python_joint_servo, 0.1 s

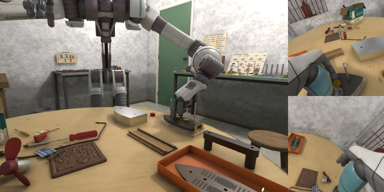R joints 82 58 -52 131 -126 93 -119, 612 -211 423, 0 0 -100, 100 0 0, 119, tips 21 -14 152, 30 130 154, 6 130 155. L joints 45 55 -45 95 92 -59 -38, 580 275 52, -24 -12 -96, -51 86 2, 15, tips 22 -34 153, 24 -81 154, 9 -56 79. Torso joints 503. Base. Camera 1236 -54 291, -95 25 -21, 25 97 0
right.servo_j([1.425, 1.019, -0.911, 2.285, -2.203, 1.615, -2.085])
right.gripper.move(0.119)
right.move_thumb(0.021, -0.014, 0.152)
right.move_index(0.030, 0.130, 0.154)
right.move_middle(0.006, 0.130, 0.155)
left.servo_j([0.791, 0.965, -0.781, 1.658, 1.602, -1.026, -0.669])
left.gripper.move(0.015)
left.move_thumb(0.022, -0.034, 0.153)
left.move_index(0.024, -0.081, 0.154)
left.move_middle(0.009, -0.056, 0.079)
torso.move(0.503)
base.move(0.000, 0.000, 0.000)

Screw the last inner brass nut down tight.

right.servo_j([1.426, 1.018, -0.912, 2.285, -2.204, 1.618, -2.085])
left.servo_j([0.693, 1.035, -0.753, 1.778, 1.425, -0.797, -0.284])
left.gripper.move(0.016)
left.move_thumb(0.022, -0.032, 0.153)
left.move_index(0.023, -0.083, 0.154)
left.move_middle(0.009, -0.056, 0.086)
